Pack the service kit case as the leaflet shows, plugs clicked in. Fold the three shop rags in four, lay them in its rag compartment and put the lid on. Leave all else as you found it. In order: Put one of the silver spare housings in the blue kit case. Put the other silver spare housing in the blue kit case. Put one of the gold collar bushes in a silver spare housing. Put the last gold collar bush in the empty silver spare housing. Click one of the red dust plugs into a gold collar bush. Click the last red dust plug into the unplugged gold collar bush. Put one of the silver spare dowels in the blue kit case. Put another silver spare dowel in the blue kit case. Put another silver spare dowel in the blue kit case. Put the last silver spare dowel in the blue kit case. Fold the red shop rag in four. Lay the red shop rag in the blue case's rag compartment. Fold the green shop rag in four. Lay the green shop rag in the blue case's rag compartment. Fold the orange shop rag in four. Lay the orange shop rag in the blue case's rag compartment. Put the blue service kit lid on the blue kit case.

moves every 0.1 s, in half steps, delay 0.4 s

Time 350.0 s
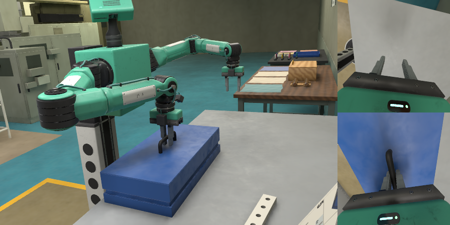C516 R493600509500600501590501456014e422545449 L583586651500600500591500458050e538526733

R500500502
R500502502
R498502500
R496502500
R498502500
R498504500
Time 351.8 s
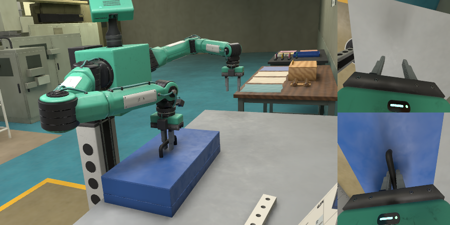C516 R494605509499600500590501457014e423547449 L583586651500600500591500458050e538526733

hold
hold
R496512500
R496506500
R496502500
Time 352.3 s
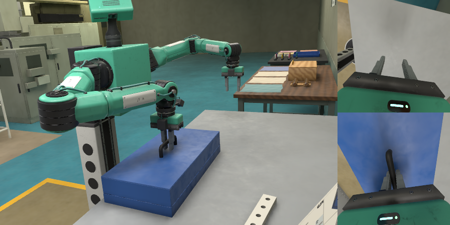C516 R494605509500600500590500457014e423547449 L583587651500600500591500458050e538526732

R496498500
R496492500
R498488500500500500500
Re502490498
hold
R498494502
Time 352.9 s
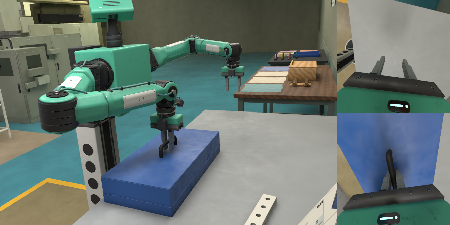C516 R494605509500600500590500457014e423547449 L584587651500600500591500458050e538526733

hold
hold
hold
R498500500
R498504500
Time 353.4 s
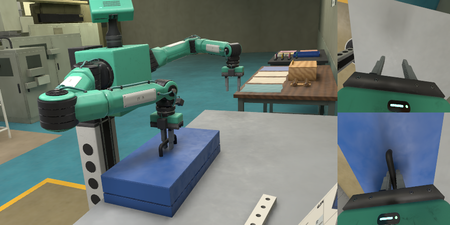C516 R494604509500600500590500457014e423546449 L583586651500600500591500458050e538527733

R496506502
R498504502
R498508502
R498512500
R498516500
R498520500
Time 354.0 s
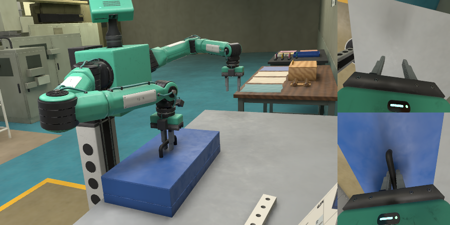C516 R494605509500600500590500457014e423546449 L583586651500600500591500458050e538527733

hold
R498520500
hold
hold
hold
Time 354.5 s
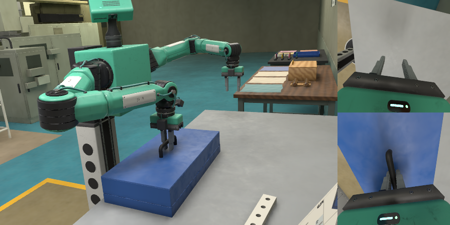C516 R494605509501600500590499457014e423546449 L583586651500600500591500458050e538527732

R498512500
R498508500
R498502500
R498502500500500500515
R498500500500500500508
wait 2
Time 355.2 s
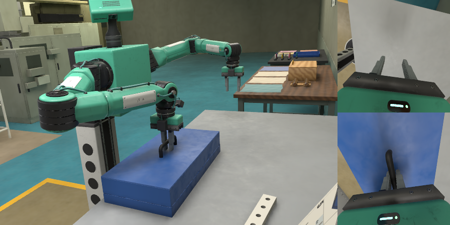C516 R494605509500600500590500457014e423546449 L583587651500600500591500458050e538527732

hold
hold
R498500502500500500522
hold
R496498500
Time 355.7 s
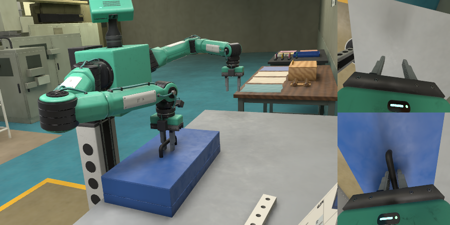C516 R494605509500600500590500457022e423546449 L583586651500600500591500458050e538527733

hold
R498496500500500500507
R498478500
R498458500500500500507
R498450502
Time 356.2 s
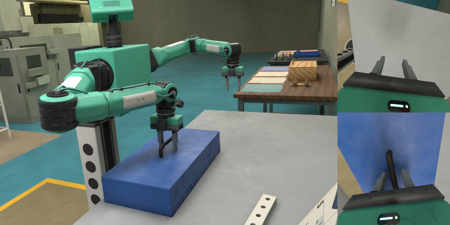C516 R494605509500600500590500457044e423546449 L584586651500600500591500458050e538527733

R498450502500500500506
R498450500
R498452498500500500514
R498450492e500478498
R498448488502500500516e496476502
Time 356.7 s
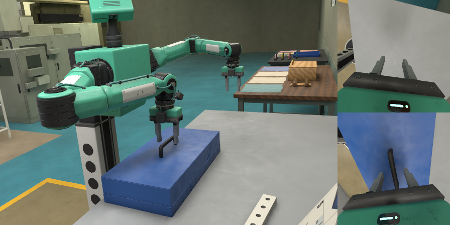C516 R494597509500600500590500457064e423544449 L583586651500600500591500458050e538527733

R497444484
R497444482500498500516
R497444480
R497448480
R496468488
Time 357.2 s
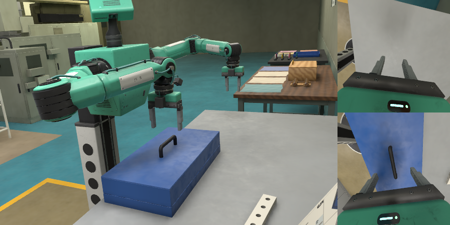C516 R494583507500600501590500457094e422539449 L583586651500600500591500458050e538526733

R496490496
hold
hold
hold
hold
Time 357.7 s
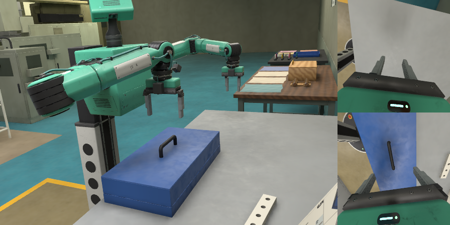C516 R493571503500600500590500457110e420535449 L583586651500600500591500458050e538526733

hold
hold
hold
hold
hold
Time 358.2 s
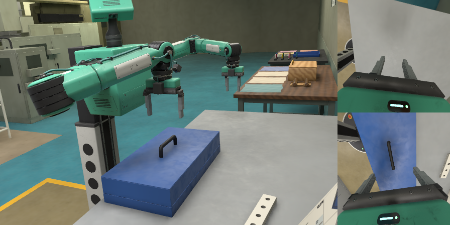C516 R493572503500600500590500457110e420535449 L583586651500600500591500458050e538526733

hold
hold
hold
hold
hold
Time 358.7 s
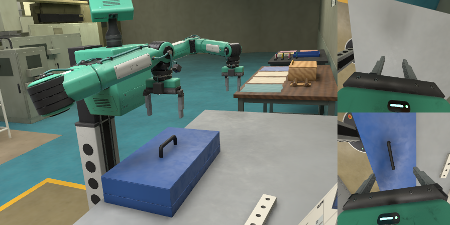C516 R493572503500600500590500457110e420535449 L583586651500600500591500458050e538526733

done
